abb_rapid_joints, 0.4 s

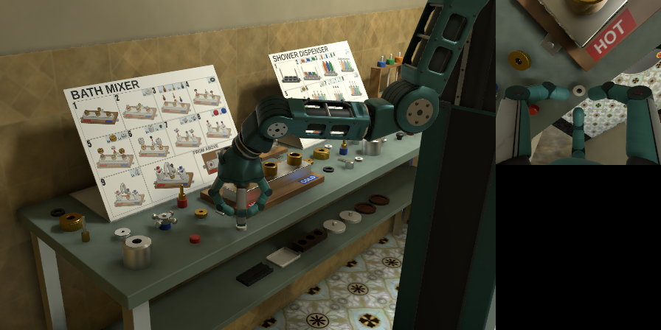R joints 37 9 86 -25 -63 -138, 382 -280 25, 0 0 -100, -28 96 0, 33, tips 0 -25 136, 21 12 136, -21 12 137. Torso joints 785. Base. Camera 1042 366 526, -67 -64 -38, -69 72 1
MoveAbsJ [37.0,9.3,85.6,-25.4,-63.4,-138.0], vmax, fine, tool0;
g_MoveTo 32.6;
Set_thumb [0.0,-24.6,136.1];
Set_index [21.4,12.4,136.4];
Set_middle [-21.2,12.2,136.6];
Set_torso [785.4];
Set_base [0.0,0.0,0.0];

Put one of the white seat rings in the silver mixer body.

MoveAbsJ [37.0,9.4,84.5,-25.6,-62.6,-137.5], vmax, fine, tool0;
g_MoveTo 32.9;
Set_thumb [0.0,-24.5,136.5];
Set_index [21.3,12.1,136.1];
Set_middle [-21.3,12.1,136.2];
